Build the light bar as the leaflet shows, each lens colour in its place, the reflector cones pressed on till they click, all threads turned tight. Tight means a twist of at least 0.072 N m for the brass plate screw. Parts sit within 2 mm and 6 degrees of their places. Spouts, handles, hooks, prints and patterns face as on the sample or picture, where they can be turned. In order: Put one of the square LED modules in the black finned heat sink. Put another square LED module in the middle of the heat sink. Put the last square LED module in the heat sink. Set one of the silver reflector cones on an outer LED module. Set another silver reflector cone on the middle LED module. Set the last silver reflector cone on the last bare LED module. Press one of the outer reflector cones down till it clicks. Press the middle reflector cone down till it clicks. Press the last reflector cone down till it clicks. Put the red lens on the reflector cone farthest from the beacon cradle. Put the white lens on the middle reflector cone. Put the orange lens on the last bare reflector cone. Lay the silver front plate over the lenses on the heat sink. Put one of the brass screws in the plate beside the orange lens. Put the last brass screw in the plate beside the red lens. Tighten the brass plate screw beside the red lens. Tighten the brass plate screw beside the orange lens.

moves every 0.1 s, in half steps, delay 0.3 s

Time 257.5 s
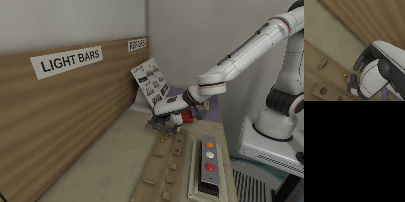C527 R517601378496599517405491529004t524547654i525584657m509562606r486557594l469555585e637489395

R503500500l500500501
hold
R501506499
R500516497
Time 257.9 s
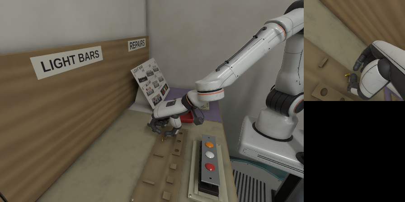C527 R516605379494598517405489529001t525549654i526583656m509562604r486557593l470555584e635490394

R498522496
R500520497
R503512500
hold
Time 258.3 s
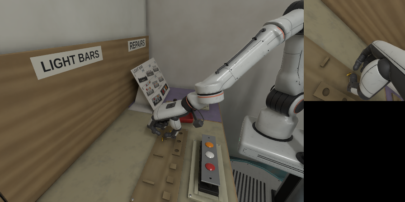C527 R516607378494598517405489529002t525549654i526584657m509562605r486557594l470555585e634491394

hold
hold
Rt500505500i500495500
hold
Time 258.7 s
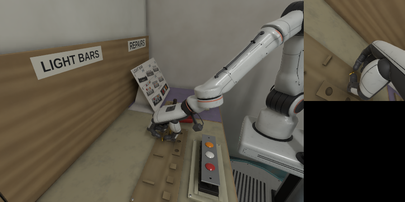C527 R516610378494598517405489529002t525549654i526584657m509562605r486557594l470555585e632491393

Ri500495500
Rt500503500i501495500
Rt500503500i501495500
Rt500503500
Rt500501498i500498498l501500499
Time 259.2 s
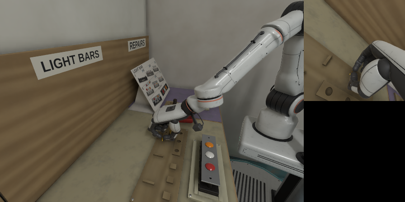C527 R516610378494598517405489529000t525554655i526578657m509562605r486557594l470555585e632491393

Rt500503497i500497497m500500497r500501496l501501497
Rm500499495r500500496l501500496
Rt501505498i501495498m500500495r500500496l501500496
Rt501506498m500500495r500500496l501501496
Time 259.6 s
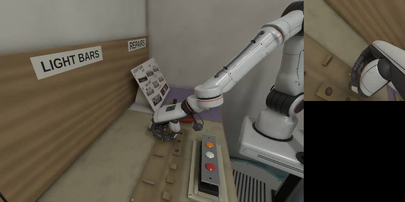C527 R516610378494598517405489529000t524554654i526577657m509562604r486557593l470556583e632491393

R503490500m500500495r500500496
R503478500m500500496r500501496l500501497
R510456498m500500496r500501496l500501497
R525430496m500500496r499501496l500501497
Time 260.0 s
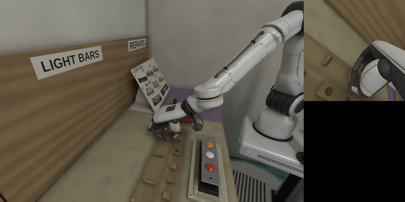C527 R516609378494598517405489529000t524554655i527577657m509562598r486557588l470557579e632491393

R546420491m500500496r499501496l500501497
R567428485
R584444482m500502498r500502498l500501498
R593458481500500497500
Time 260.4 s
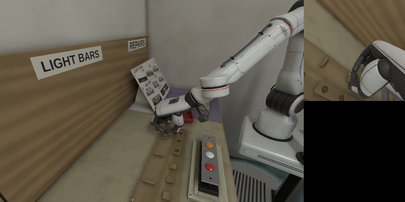C527 R521596377493598517405489529000t524554655i527577657m509562592r486558582l470558574e642488396

R600474480500500494500
R602486480m500501499r499502499
R602498480
R600510480
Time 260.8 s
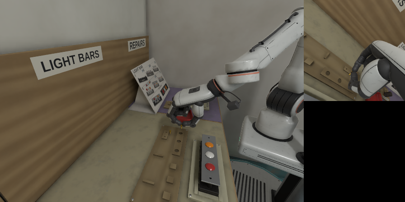C527 R540587373493598517405489529000t524554655i527577657m509563590r486560580l469559573e660486403

R580524483500500494500
R548534492
R521532498
hold
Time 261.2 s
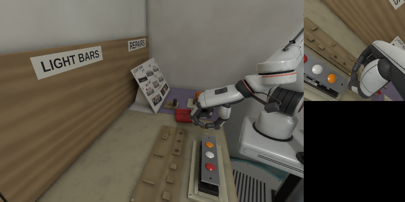C527 R559588369493598517405488529000t524554655i527577657m509564589r485561580l469559572e669487410

hold
R501498501
hold
hold
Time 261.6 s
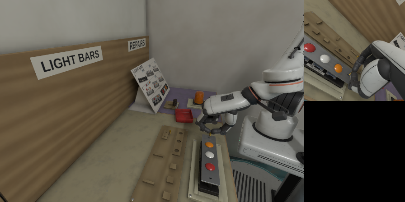C527 R563593368495598517405490529000t524554655i527577657m509564589r485561580l469559572e670487412

R501502501503502503500
R501506501507502504500
R500506500509500505500
R500504500507500507500
R500502500
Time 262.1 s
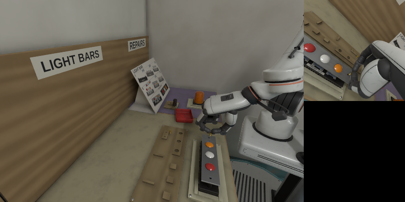C527 R563593368495598518405489530000t524554655i527577657m509564589r485561580l469559572e669487411

hold
R500500503
hold
hold
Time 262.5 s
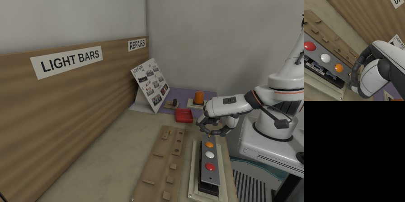C527 R563594368491597523406485529000t524554655i527577657m509564589r485561580l469559572e667487410

hold
R501502501
R500504503
R500506503501500499500
R501506501t502506497
R501504501
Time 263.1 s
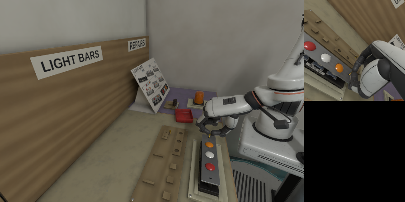C527 R563595368491597523406485529000t524554655i527577657m509564589r485561580l469559572e667486410

hold
hold
hold
R503498503
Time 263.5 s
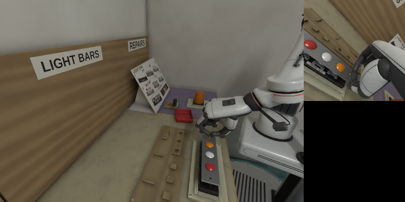C527 R563596368492597523405485529000t525554655i527577657m509564589r485561580l469559572e666486409

R504500501
hold
R501502501
R501504501
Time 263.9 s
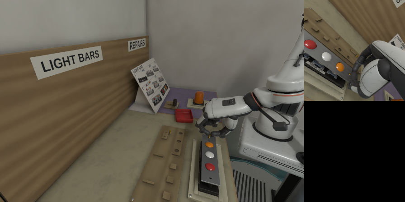C527 R563596368492597523406485529000t525554655i527577657m509564589r485561580l469559572e666486409

R501506501
hold
hold
hold
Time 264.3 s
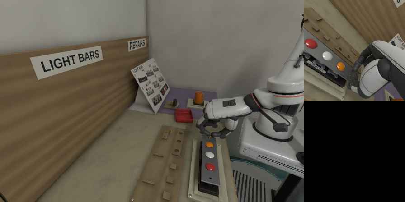C527 R563596368492597523406485529000t525554655i527577657m509564589r485561580l469559572e666486409

R501500501
R501502501
R501504501
R501504501
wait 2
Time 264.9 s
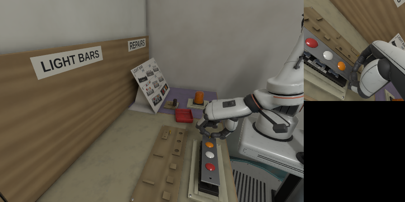C527 R563597368492597523405485529000t525555655i527577657m509564589r485561580l469559572e666486409

Rt500503499i500497499
Rt500499500i500499500
Ri500501500
Rt500498500i500502500
Rt500497500i500503500
Rt500497500i500504500
Rt500496500i499506499m500498506r500497504l501498503
Ri499504499m500499508r501496505l501497505
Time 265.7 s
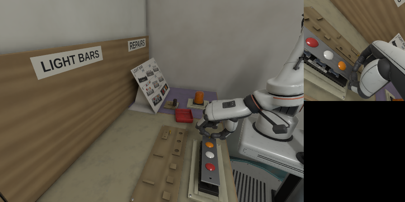C527 R563598368492597523405485529000t525554654i526578657m509564589r485561580l469559572e665486408

Rm500500508r500498510l501497508
Rm500500504r500499507
R499490504t499500500m500500503r500500506l500500504
R493472507m499500503l501500502
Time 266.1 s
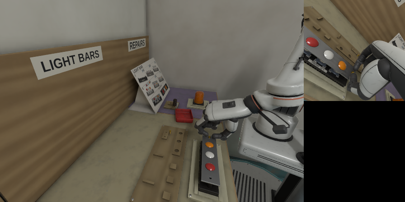C527 R563598368492597523405485529002t525550654i525584657m509562594r486558583l469557575e665486408

R473464521497500500500m499500503r500500503l501500503
R444470538m500500503
R423480552496500499500m500500503
R416492559496500499500m500500503l500500501
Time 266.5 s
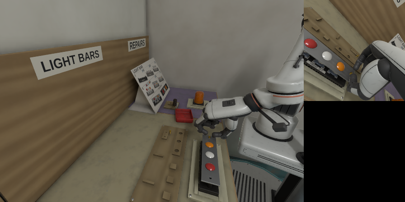C527 R562595368492597523406485529003t524549654i525585657m509563600r486557592l469556582e666486409

R415504561m500500503
R415514561497500503500
R421526558497500503500
R429542552497500503500
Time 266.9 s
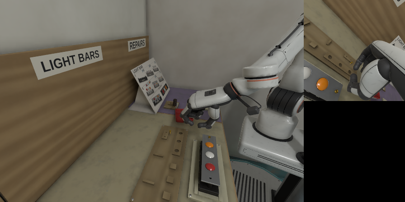C527 R546591379494598520405489529003t524549654i525585657m509562604r486557594l470556584e662486404

R448552539497500503500
R474550522
R492534509
R500516500
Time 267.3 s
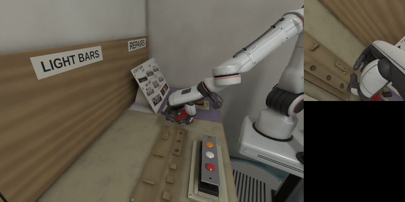C527 R530597389495598518405490529003t524549654i525585657m509562605r486557594l470556585e652486401

hold
R503498500
R503498503500500500500
hold
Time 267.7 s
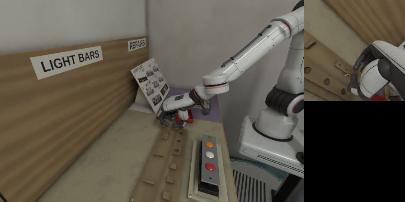C527 R526605392495598517405490529003t524549654i525585657m509562605r486557594l470556585e645487399

hold
R500512497
R497522494
R498524496
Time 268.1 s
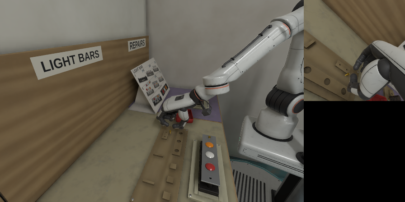C527 R527605392494598517405489529003t524549654i525585657m509562605r486557594l470556585e645487399

R503516500
R503506503
R501500501
hold
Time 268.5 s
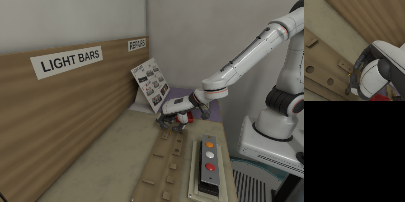C527 R526609391494598517405489529003t524549654i525585657m509562605r486557594l470556585e642488398

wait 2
Rt500503500i500497500
Rt500505500i500495500
Ri500495500
Rt500503500i501495500
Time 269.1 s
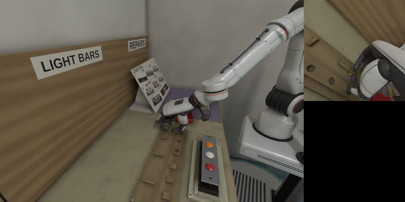C527 R526610391494598517405489529003t524549654i525585657m509562605r486557594l470556585e642488398

Rt500503500i501494500
Rt500503500i501494500
Rt500499500i500499499
R501500501t501501498i500498498l501500499
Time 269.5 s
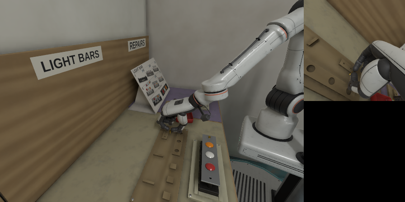C527 R526610391494598517405489529000t524554655i526580657m509562605r486557594l470556585e642488398

Rt501504497i501496497m500500496r500500496l501501496
hold
Rt500503499i500498499m500500495r500500496l501500496
R501496501t500502499m500500495r500500496l500500497
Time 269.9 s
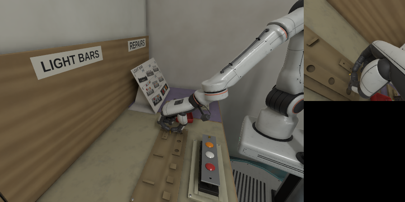C527 R526610391494598517405489529000t524554654i526577657m509562605r486557593l470556584e642488398

R501484499r500501496l500501497
R503468494m500500497
R508442480
R514424464
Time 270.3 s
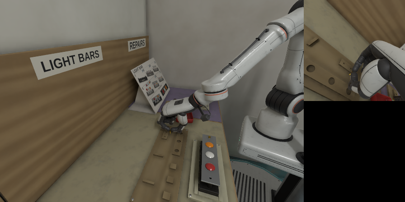C527 R526610391494598517405489529000t524554654i526577657m509562599r486557588l470556579e642488398

R521422441
R526434424t501503499m500500499r499501499l500500499
R528450412i501497499m500500498r499501498l500500498
R531462406500500497500t501504498i501497498m500501497r500501497l500501497
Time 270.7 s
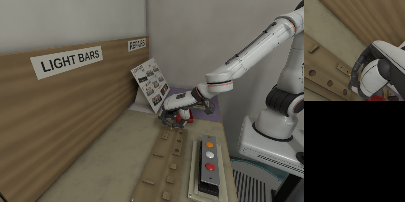C527 R527599387494598517405489529000t524554654i526577657m509562596r486558586l470557578e649487400

R532472405t501505498i501496498m500501496r500501497
R533478401498500496500m500501496r500501497l500501497
R535486402r500501497
R535492399m500500498r500502498
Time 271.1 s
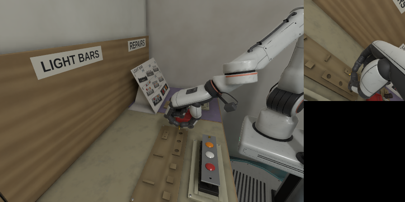C527 R533587369494598518405488530000t524554654i527577657m509563594r486559584l469558576e653486399

R533500401
R533506401498498496500
R534518404
R531530412
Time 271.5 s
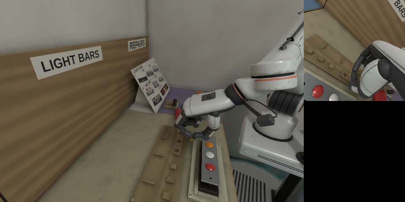C527 R541583345494598517405489530000t524554654i527577657m509564590r486561580l469559573e648487393

R523538439
R511538470
R504524493
hold
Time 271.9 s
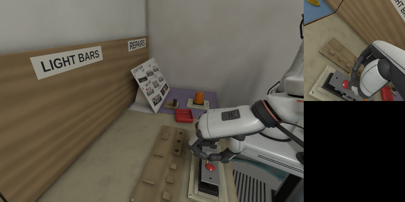C527 R547587327496598518405490530000t524554654i527577657m509564589r486561580l469559573e644489385

Rt500503498i500497498
R500498500t500502499i500498499m500500502r499499501l501500501
Rm500499504r500499503l501499503
R501502501502500504500m500499505r500499504
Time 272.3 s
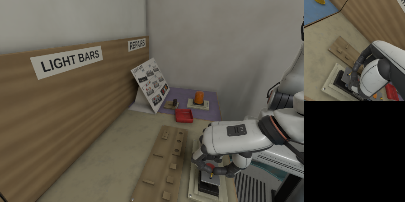C527 R549593323496598517405491529000t524554654i527577657m509564589r486561580l469559573e643491381

R503504500503500508500r500499503l501499503
R503506500503500511500
R503504500505500510500
R503502500503500506500m500500502r500500501l501500501
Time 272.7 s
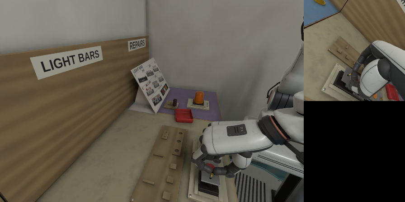C527 R549593323495598517405490529000t524554654i526577657m510563593r486560583l469558575e643491381

hold
R500498503
hold
hold
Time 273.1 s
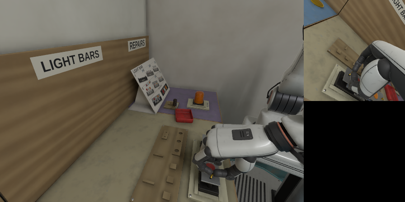C527 R549594322488597520406483529000t524554654i526577657m510562596r486559585l470557577e643491380

R502502504
R502504504
R502506504
R500506503
hold
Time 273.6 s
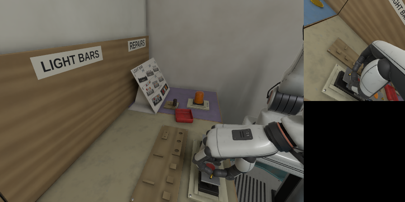C527 R549594323488597520406483529000t524554654i526577657m510562596r486559585l470557577e643491380

hold
hold
R503500503
R504500501
hold
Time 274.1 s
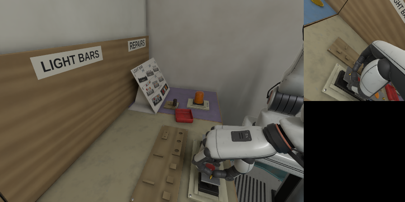C527 R549595323488597520406483529000t524554654i526577657m510562596r486559585l470557577e643491380

R501500501
R500504503
R500506503
hold
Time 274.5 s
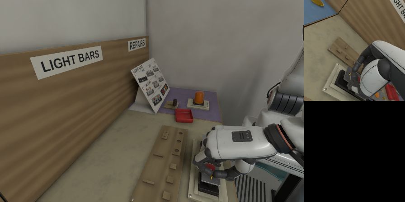C527 R549595323488597520406483529000t524554654i526577657m510562596r486559585l470557577e643491380

R501500501
hold
hold
R501500501
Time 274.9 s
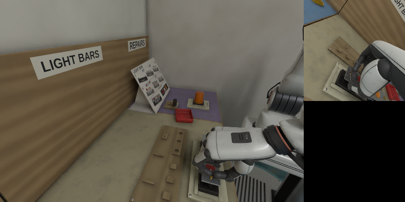C527 R549596323488597520406483529000t524554654i526577657m510562596r486559585l470557577e642491379

R501502501
R501504501
R501504501
hold
hold
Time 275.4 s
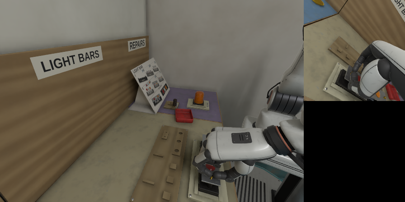C527 R549597323488597520406483529000t524554654i526577657m510562596r486559585l470557577e642491379

hold
Rt500501500i500499500
Rt500499500i500501500
Rt500498500i500502500
Rt500497500i500503500
Rt500494500i499507500m500500503r500499503l500499502
Rt500492500i498509500r500498504
Rt500494500m499501504r500497505l500500504
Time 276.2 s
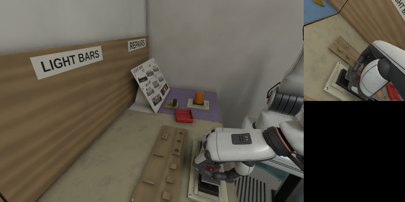C527 R549597323488597520406483529000t524554654i526578657m510562596r486559585l470557577e642491379

Rm499500503r500498504l500500502
Rm499500503r500500503l500500502
Rm500500503r500501502l500500502
Rm500500503r500501502l501500502
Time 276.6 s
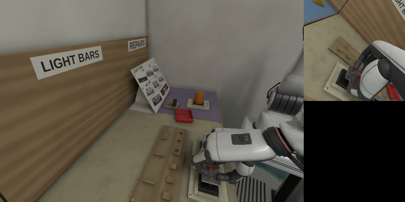C527 R549597323488597520406483529007t524546654i525587657m509563600r486557590l469556580e642491379

R500500503497500497500l501500502
R497498506478488485500i500500499m500500502l501499501
R493496510462474476500l500499501
R495492509471462482500
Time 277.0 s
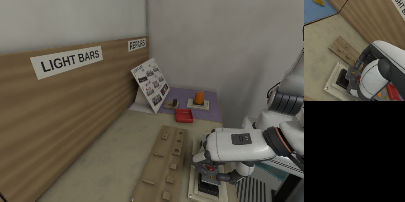C527 R549597323489597520406483529009t524545654i525588657m509562604r486557593l469556583e642491379

R496494502488452495500m500500501
R499496499497444500500
R500496500497442500500
R499496501497446500500
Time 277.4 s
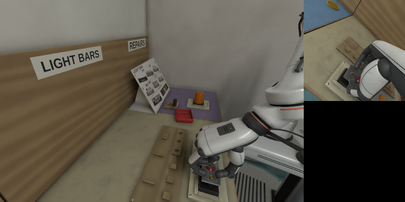C527 R549598323500600502400500504009t524545654i525589656m509562605r486557594l469555584e647488391

R499496501497454500500
R499498501499462501500
R499496501497466503500
R499496501497468500500
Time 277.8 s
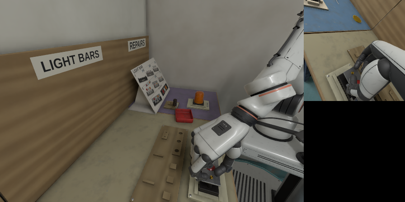C527 R549598323501600502405501468009t524545654i525589656m509562605r486557594l469555584e649487394

R499498501497468500500
R499500501497468500500
R499498501500468500500
R500498500500466500500
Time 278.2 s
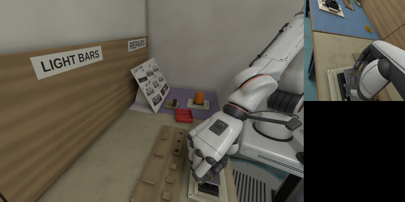C527 R549598322500600501417501444009t524545654i525589656m509562605r486557594l469555584e649487396

R501498499499464499500
R500498500499460499500
R501498499497454500500
R501500499499448499500
